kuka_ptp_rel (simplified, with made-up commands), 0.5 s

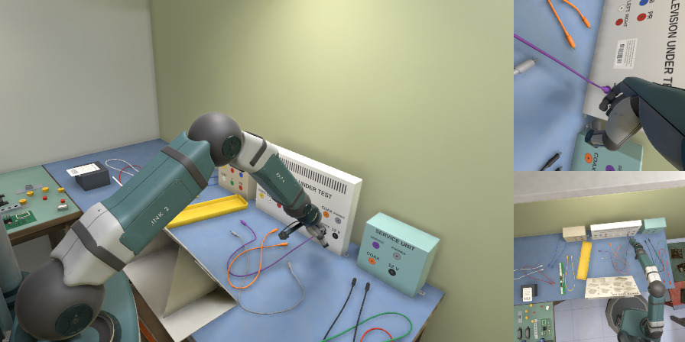R joints -20 50 87 -3 -60, 725 213 91, 52 -37 -77, 44 89 -14, 13, tips 17 27 106, 17 67 108, 6 43 74. Torso joints 623. Base. Camera 157 -439 720, 39 81 -43, 91 -41 5

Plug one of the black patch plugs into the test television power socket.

PTP_REL {A1 2.73, A2 0.24, A3 1.30, A4 -2.95, A5 17.89}
GRIP(12.5)
